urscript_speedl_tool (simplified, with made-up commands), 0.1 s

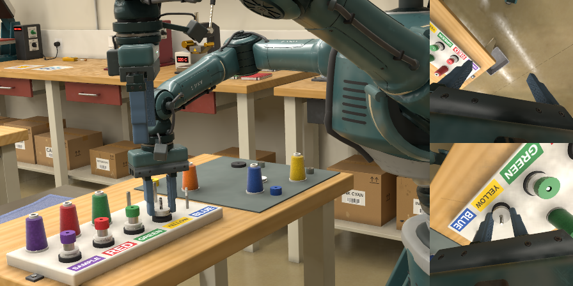R -128 434 1359, 0 100 0, -93 0 -38, 33. L -111 199 1013, 0 100 0, 0 0 -100, 110. Base. Camera 479, -1 22 98, 100 5 0

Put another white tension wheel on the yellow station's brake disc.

right: speedl(in_tool([0.000, 0.000, 0.011, 0.00, 0.00, 0.00]), a=5)
right: rq_move(255)
left: speedl(in_tool([0.000, 0.000, 0.000, 0.00, 0.00, 0.00]), a=5)
left: rq_move(0)
set_base([0.000, 0.000, 0.00])
